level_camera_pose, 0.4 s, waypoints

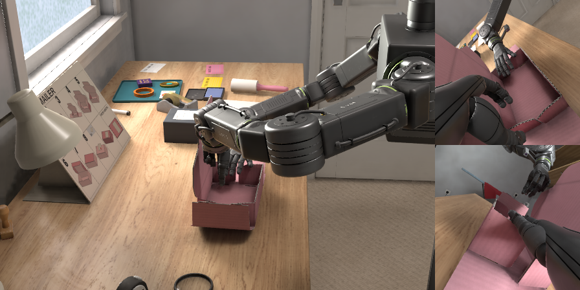R 56 825 1518, 3 86 -52, -30 -48 -82, 25, tips 48 87 63, 22 120 82, 4 129 86, -14 121 82, -34 104 71. L -4 690 1293, -1 100 -7, -5 -7 -100, 44, tips 13 -12 105, 20 -67 105, 5 -70 105, -8 -34 55, -18 -33 49. Base. Camera 1590, -1 43 90, 100 2 0
R514706630503586448470452418025t500500500i500500500m500500500r500500500l500500500 L499673573499600493495493400044t500500500i500500500m500500500r500500500l500500500 B500500500

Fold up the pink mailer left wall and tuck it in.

R514708629507585448468453418026t499500500l499496504 L498673555499597525505525403050t500504500i500497500m500498500r500500501
